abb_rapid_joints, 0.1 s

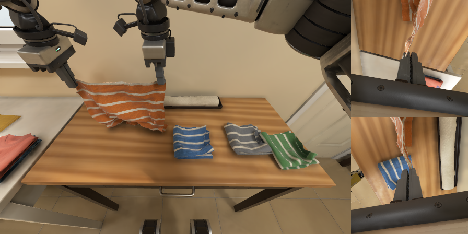R joints 109 2 -91 72 -78 94 -20, 471 45 1066, 12 -1 -99, 99 -1 12, 2. L joints 128 55 -119 95 -77 90 -56, 471 328 1053, 11 10 -99, -99 1 -11, 2. Torso joints 385. Base. Head 0 46. Camera 121 0 1259, 70 0 -72, 0 -100 0
T_ROB_R: MoveAbsJ [109.4,2.4,-90.9,71.8,-78.4,94.1,-19.9], vmax, fine, tool0;
T_ROB_R: g_MoveTo 1.7;
T_ROB_L: MoveAbsJ [128.2,55.1,-119.3,95.0,-77.2,89.6,-55.8], vmax, fine, tool0;
T_ROB_L: g_MoveTo 1.8;
Set_torso [384.7];
Set_base [0.0,0.0,0.0];
Set_head [0.0,45.8];

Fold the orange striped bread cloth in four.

T_ROB_R: MoveAbsJ [107.0,4.3,-91.1,78.9,-77.0,93.2,-14.8], vmax, fine, tool0;
T_ROB_R: g_MoveTo 0.0;
T_ROB_L: MoveAbsJ [127.8,59.1,-120.5,102.1,-77.9,90.0,-52.3], vmax, fine, tool0;
T_ROB_L: g_MoveTo 2.1;
